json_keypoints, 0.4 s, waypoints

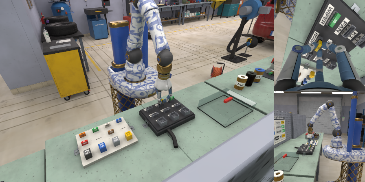R 382 1 936, -1 0 -100, 100 1 -1, 12, tips 0 -14 147, 12 7 146, -12 7 146. Base. Camera 916 -417 1450, -74 37 -56, 47 88 -4
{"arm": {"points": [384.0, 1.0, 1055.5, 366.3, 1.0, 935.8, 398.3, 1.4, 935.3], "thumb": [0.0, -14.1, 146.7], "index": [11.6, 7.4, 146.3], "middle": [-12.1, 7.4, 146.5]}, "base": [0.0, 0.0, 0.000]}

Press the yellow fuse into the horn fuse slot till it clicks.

{"arm": {"points": [383.1, 1.1, 1053.3, 366.8, 1.1, 933.6, 395.9, 1.5, 933.1], "thumb": [0.0, -13.1, 146.7], "index": [7.4, 4.4, 146.4], "middle": [-13.1, 7.4, 146.5]}}
